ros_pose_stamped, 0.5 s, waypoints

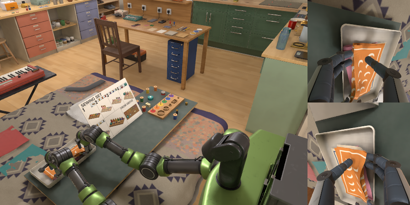R 895 -100 51, 31 0 -95, -95 2 -31, 30, tips 0 -23 146, 12 24 147, -12 23 147. L 899 93 52, 31 0 -95, 95 -1 31, 29, tips 0 24 145, 12 -22 147, -12 -22 147. Base. Camera -6 453 1042, 47 -68 -56, -83 -56 -1
right_pose: {position: {x: 0.8952, y: -0.0996, z: 0.0510}, orientation: {x: -0.691, y: 0.706, z: -0.111, w: 0.113}}
right_gripper: {position: 0.0297}
right_thumb: {thumb_x: 0.0000, thumb_y: -0.0233, thumb_z: 0.1456}
right_index: {index_x: 0.0115, index_y: 0.0238, index_z: 0.1470}
right_middle: {middle_x: -0.0115, middle_y: 0.0232, middle_z: 0.1465}
left_pose: {position: {x: 0.8992, y: 0.0928, z: 0.0518}, orientation: {x: 0.700, y: 0.696, z: 0.110, w: 0.112}}
left_gripper: {position: 0.0289}
left_thumb: {thumb_x: 0.0000, thumb_y: 0.0236, thumb_z: 0.1454}
left_index: {index_x: 0.0115, index_y: -0.0224, index_z: 0.1468}
left_middle: {middle_x: -0.0115, middle_y: -0.0224, middle_z: 0.1468}
base: {forward: 0.0000, left: 0.0000, turn_left: 0.000}

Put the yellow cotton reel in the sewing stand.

right_pose: {position: {x: 0.8965, y: -0.0992, z: 0.0598}, orientation: {x: -0.693, y: 0.707, z: -0.097, w: 0.102}}
right_gripper: {position: 0.0286}
right_thumb: {thumb_x: 0.0000, thumb_y: -0.0232, thumb_z: 0.1456}
right_index: {index_x: 0.0115, index_y: 0.0226, index_z: 0.1470}
right_middle: {middle_x: -0.0115, middle_y: 0.0218, middle_z: 0.1466}
left_pose: {position: {x: 0.8992, y: 0.0931, z: 0.0607}, orientation: {x: 0.702, y: 0.698, z: 0.101, w: 0.100}}
left_gripper: {position: 0.0292}
left_thumb: {thumb_x: 0.0000, thumb_y: 0.0243, thumb_z: 0.1454}
left_index: {index_x: 0.0115, index_y: -0.0230, index_z: 0.1461}
left_middle: {middle_x: -0.0115, middle_y: -0.0233, middle_z: 0.1464}
